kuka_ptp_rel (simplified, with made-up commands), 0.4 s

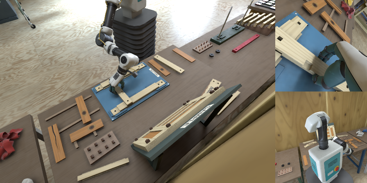R joints 4 44 88 7 -100 98, 338 -599 856, -4 0 -100, -24 -97 1, 34, tips 16 21 124, 24 70 125, 7 70 126, -10 43 56, -22 42 51. Torso joints 377. Base. Camera 831 -923 1560, -43 44 -79, 77 64 -6

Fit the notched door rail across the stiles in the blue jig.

PTP_REL {A1 -0.13, A2 -0.29, A3 -0.26, A4 -0.26, A5 0.36, A6 0.06}
GRIP(19.1)
SET_thumb({thumb_x -1.5, thumb_y 0.0, thumb_z 1.0})
